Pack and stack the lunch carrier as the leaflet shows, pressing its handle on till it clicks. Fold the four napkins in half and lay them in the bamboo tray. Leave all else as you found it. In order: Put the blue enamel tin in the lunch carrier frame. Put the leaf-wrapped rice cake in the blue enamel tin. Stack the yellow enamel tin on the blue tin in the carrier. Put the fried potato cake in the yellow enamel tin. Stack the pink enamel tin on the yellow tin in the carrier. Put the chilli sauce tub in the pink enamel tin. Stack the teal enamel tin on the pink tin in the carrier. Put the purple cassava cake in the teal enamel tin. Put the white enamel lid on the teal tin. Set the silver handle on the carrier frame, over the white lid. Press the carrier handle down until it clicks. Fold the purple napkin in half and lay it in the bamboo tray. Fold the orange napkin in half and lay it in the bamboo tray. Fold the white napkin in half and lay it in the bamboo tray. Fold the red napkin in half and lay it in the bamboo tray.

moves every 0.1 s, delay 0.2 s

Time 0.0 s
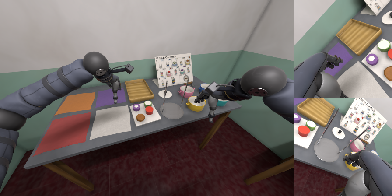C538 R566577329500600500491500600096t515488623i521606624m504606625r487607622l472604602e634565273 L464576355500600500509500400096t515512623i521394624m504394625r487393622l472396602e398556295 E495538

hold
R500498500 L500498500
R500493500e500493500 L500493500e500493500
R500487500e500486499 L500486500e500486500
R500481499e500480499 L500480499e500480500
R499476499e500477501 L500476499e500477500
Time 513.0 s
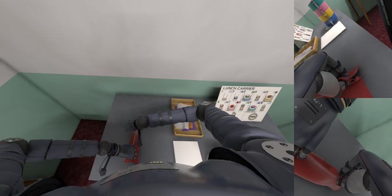C554 R481674304518597515402517506000t514539625i520553626m504550626r488547622l473549610e574606305 L479687266513599499401513506000t516460623i522445625m504451626r487453622l473451609e386596261 E491554

L500500500501500504500
R500500499500500502500 L501500499501500504500
R499500500501500502500 L500500500500500504500
L501501500500500504500
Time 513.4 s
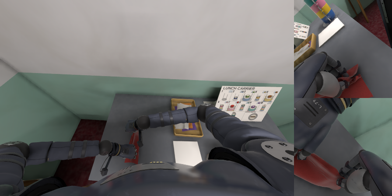C554 R481674304515598515401514506000t514539625i520553626m504550626r488547622l473549610e575607304 L478687266507600500400507506000t516460623i522445625m504451626r487453622l473451609e386598258 E491554

R500500500500500501500 L501501501500500504500
R500501500500500502500 L500500500500500504500
L500500500501500504500
R500500500500500501500 L500501500501500504500
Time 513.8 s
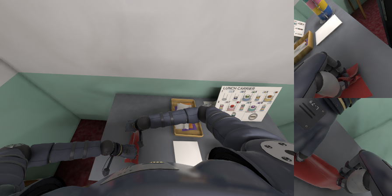C554 R480674304513598516401512506000t514539625i520553626m504550626r488547622l473549610e576607303 L478687266501600500400501506000t516460623i522445625m504451626r487453622l473451609e387600257 E491554

R500500500501500501500 L500501499500500503500
R500501500501500501500 L500501499500500503500
R500501500500500501500 L501501500500500503500
R501501499500500502500 L500501500500500503500
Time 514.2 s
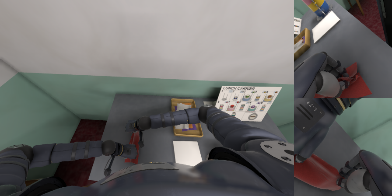C554 R480675304511598517401510506000t514539625i520553626m504550626r488547622l473549610e577607303 L478687266495600500400495506000t516460623i522445625m504451626r487453622l473451609e388601256 E491554

L500501500500500503500
R500500499500500501500 L500501500500500503500
R499500500500500501500 L500501500500500503500
L500502500501501503500
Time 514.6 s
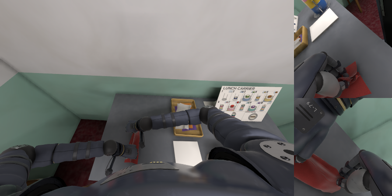C554 R480675304509598517401508506000t514539625i520553626m504550626r488547622l473549610e578608302 L478688266491600500401491506000t516460623i522445625m504451626r487453622l473451609e389602256 E491554

R500501500501500501500 L500502500501501503500
R500501500501500502500 L500501500500500503500
R501501499 L500501500
R501502499 L501502500
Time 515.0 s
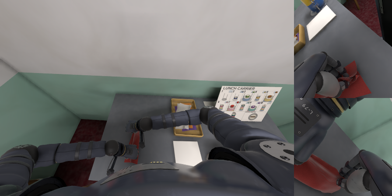C554 R480675304507598517400506506000t514539625i520553626m504550626r488547622l473549610e578608301 L478689266486599501401486507000t516460623i522445625m504451626r487453622l473451609e390604257 E491554

R501502499501500500500 L502504500
R502502499 L502503499500499499500
R502501499501499500500 L502502499500499498500
R503501499 L502502500500500497500
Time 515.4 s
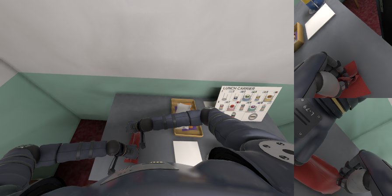C554 R480676304506598518400505506000t514538625i520553626m504550626r488547622l473549610e579609300 L478690266485599501401485507000t516460623i522445625m504451626r487453622l473451609e391604257 E491554

R503501499501499500500 L502502500500500497500
R504501499500499500500 L502501500500499498500
R504500499500498500500 L503501499500499497500
R504499500 L504501499500499497500
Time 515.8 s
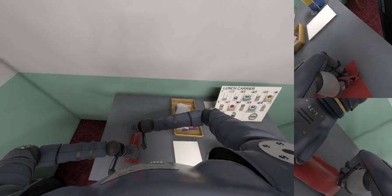C554 R481677303506598520400505505000t514538625i520553626m504550626r488547622l473549610e580609300 L479691266488599501401488506000t516460623i522445625m504451626r487453622l473451609e391605257 E491554

R503500499500499500500 L505501499500499497500
R504500499500499500500 L506500500500499497500
R504500500500499500500 L506500500500499497500
R504500500500499500500 L506501500500499497500
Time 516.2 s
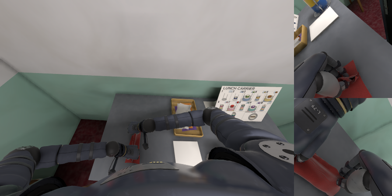C554 R483677303505598520400505503000t514538625i520553626m504550626r488547622l473549610e582608300 L481691266493600501400492504000t516460623i522445625m504451626r487453622l473451609e391605256 E491554

R504500499500498500500 L506501500500499497500
R504500499 L506500499500499497500
R504500499500499500500 L507500499499498497500
R504500499500499500500 L508500499500498497500
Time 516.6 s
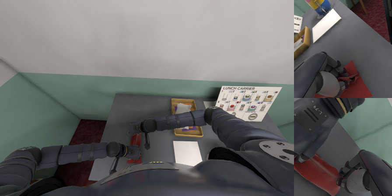C554 R485677303505598520400505501000t514538625i520553626m504550626r488547622l473549610e583607300 L484691266497600501400497503000t516460623i522445625m504451626r487453622l473451609e392606255 E491554

R504500500500499500500 L509500499500498498500
R504500500500499500500 L509500499
R504499499500499500500 L509500499500499499500
R503499500500499500500 L508500500500498499500
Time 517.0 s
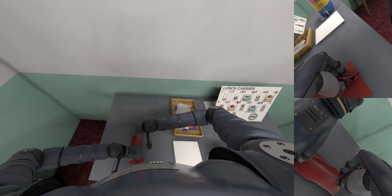C554 R487677302505598520400505500000t514538625i520553626m504550626r488547622l473549610e585606300 L487691266501600500400501500000t516460623i522445625m504451626r487453622l473451609e393608254 E491554

R502500500500499500500 L507500500
hold
hold
hold
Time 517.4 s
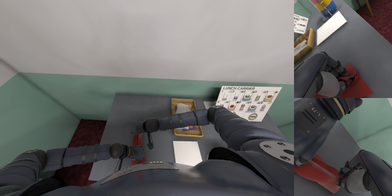C554 R488676302504598520400505498000t514538625i520553626m504550626r488547622l473549610e586606300 L491691266502600500400502498000t516460623i522445625m504451626r487453622l473451609e395610254 E491554

L499500499500500498500i499507498
L498499499500500496500t500492498i499504499m500502498r500496500l499497500
L498498499t499503500i499496500m500492499r500489501l498490501
L499498499500500500500t499505501i500496500m500491499r500490500l499491500
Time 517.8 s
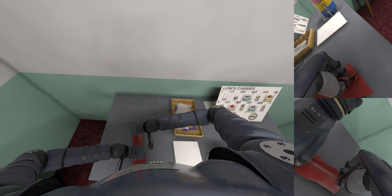C554 R488677302504598520400505498000t514538625i520553626m504550626r488547622l473549610e586606300 L491691265503600500400503498000t516460623i522445625m504451626r487453622l473451609e395610253 E491554

L500497498500500502500t499515501i500488500m500483500r501488500l500485500
L501497497t499507502i500495501m500493501r500493499l501494499
L501498497t500511500i500490500m500489500r500488500l501490500
L501500497500500501500t500503500i500497500m500497500r500494500l501495500
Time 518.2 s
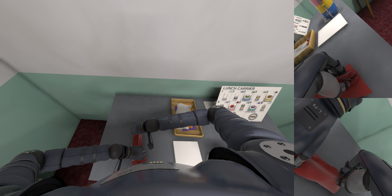C554 R488677302504598520400505498000t514538625i520553626m504550626r488547622l473549610e586606300 L490690265504600500400504498016t515469624i521437625m504437625r488440622l472437609e394609252 E491554

L501501497t500510500i500490500m500490500r500489500l500488500
L501501497t500503500i500498500m500498500r500497500l500496500
L500502497t500510500i500491500m500491500r500490500l500490500
L499503497
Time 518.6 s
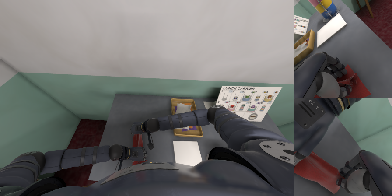C554 R488677302504598520400505498000t514538625i520553626m504550626r488547622l473549610e586606300 L491690263503600500400503498029t515475624i521431625m504431625r488431622l472429609e394610252 E491554

L500504498500500501500i500494500m500494500
L501505500500500502500
L501505500500500502500
L500504500
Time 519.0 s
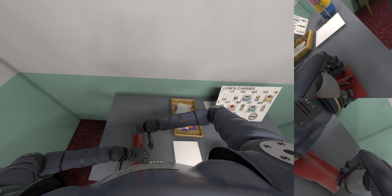C554 R488677302504598520400505498000t514538625i520553626m504550626r488547622l473549610e586606300 L490691262502600500400502498046t515484624i521422625m504422625r488421622l472420609e394610251 E491554

L500503500500500501500
L499503500
hold
Lt500502500i500496500m500496501r500497500l500497500
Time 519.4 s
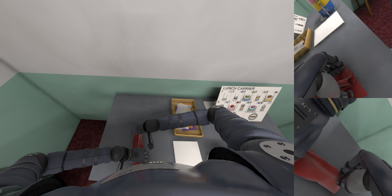C554 R488677302504598520400505498000t514538625i520553626m504550626r488547622l473549610e586606300 L491693263500600500400500498048t515485624i521422625m504422625r488421622l472419609e396611251 E491554

L497503500t500503500m500495501
L496503500t500504500i500494500m500494501r500497500l500496500
L495503500t500507500i500493500m500491501r500496500l500496500
L495503499t500507500r500497500
L495503499t500510500i500495500m500489501r500495500l500496500
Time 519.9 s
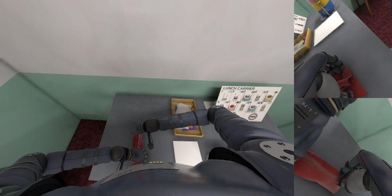C554 R488677302504598520400505498000t514538625i520553626m504550626r488547622l473549610e586606300 L490693263501600500400501498052t515486624i521419625m504420625r487418622l472416609e395611251 E491554

L495503500i500498500m500490501
L495503500t500511499i500497500m500487501r500494500l501497499
L496503499500500500500t500509499i500497500m500487501l500496499
L496503499t500509499i500495500m499486500r500494500l500495498
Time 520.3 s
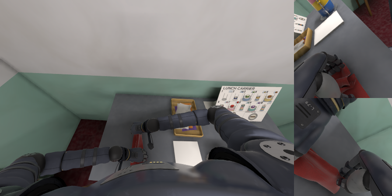C554 R488677302504598520400505498000t514538625i520553626m504550626r488547622l473549610e586606300 L489693263501600500400501498067t515495624i521412625m504413625r487413622l472411609e394610251 E491554

L497503499t500502500i500495500m499486500r500495500l500495498
L497503500t500500501i500495500m500485500r500495500l500496498
L497503500t500500501i500495500m500486500r500495500l500496498
L496503500t500502501i500494500m500486500r500495500l500496498
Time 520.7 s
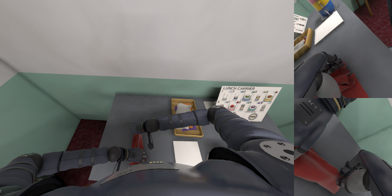C554 R488677302504598520400505498000t514538625i520553626m504550626r488547622l473549610e586606300 L487693263502600500400502498084t515504624i521406625m504403625r487406622l472405607e393609250 E491554

L497503499t500503500i500494500m500486499r500495500l500496498
L497503499t500504500i500494499m500487499r500496500l500496498
L497503500t501506499i500496499m500488498r500494500l500496498
L496502500t501507498m500499500
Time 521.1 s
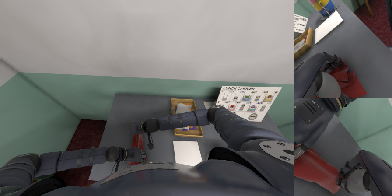C554 R488677302504598520400505498000t514538625i520553626m504550626r488547622l473549610e587606301 L486693263502600501400502498094t514506625i521398625m504395625r487400622l472401605e392608250 E491554

L495502500t501508497m500507501
Lt501506498m500510502
L497501500500500500500m500508501l500499500
Lt500501500i500501500m500508501
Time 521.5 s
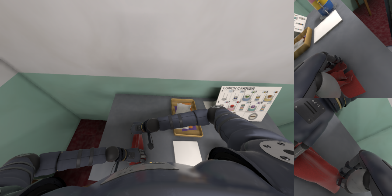C554 R488677302504598520400505498000t514538625i520553626m504550626r488547622l473549610e586606300 L484693262501600500400501498096t515511623i521394624m504387624r487394622l472397603e391608250 E491554

Lt500498501m500507501
Li500501500m500507501
R500500500
Lm500507502
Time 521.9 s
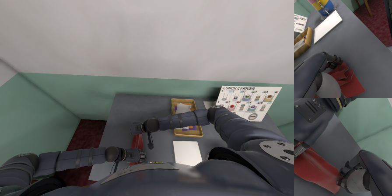C554 R488677302504598520400505498000t514538625i520553626m504550626r488547622l473549610e586606300 L484693262501600500400501498096t515514622i521395624m504392624r487394622l472397603e391607250 E491554

Lt500498501
Lt499498501
Lt500499500m500506501
Lm500506501
hold
